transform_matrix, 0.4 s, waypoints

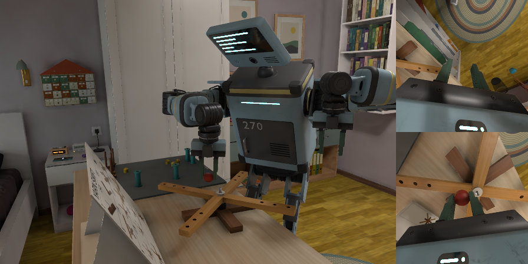R 550 -22 126, 0 -3 -100, -44 90 -3, 32. L 377 322 214, 1 1 -100, -10 99 0, 44. Base. Camera 1341 469 482, -81 -54 -22, -55 84 -3
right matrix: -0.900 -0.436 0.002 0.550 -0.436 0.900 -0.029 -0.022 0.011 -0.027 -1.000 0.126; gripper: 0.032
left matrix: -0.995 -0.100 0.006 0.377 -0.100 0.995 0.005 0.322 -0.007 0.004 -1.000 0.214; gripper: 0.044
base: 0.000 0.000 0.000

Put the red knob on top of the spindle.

right matrix: -0.870 -0.494 0.010 0.568 -0.494 0.869 -0.025 0.034 0.004 -0.027 -1.000 0.119; gripper: 0.023
left matrix: -0.995 -0.101 0.006 0.377 -0.101 0.995 0.003 0.323 -0.006 0.002 -1.000 0.214
